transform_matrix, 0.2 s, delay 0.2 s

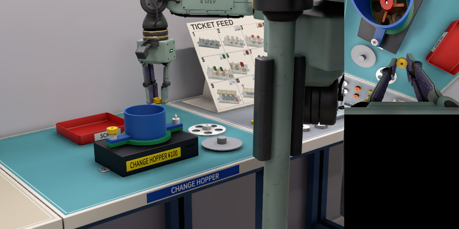R 657 167 124, 0 0 -100, 73 68 -1, 23. Base. Camera -683 594 479, 91 -31 -28, -34 -94 -3
matrix: -0.683 0.730 -0.003 0.657 0.730 0.683 -0.005 0.167 -0.001 -0.006 -1.000 0.124; gripper: 0.023
base: 0.000 0.000 0.000

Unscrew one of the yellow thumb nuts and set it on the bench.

matrix: 0.143 0.990 0.003 0.691 0.990 -0.143 -0.002 0.173 -0.002 0.004 -1.000 0.061; gripper: 0.000
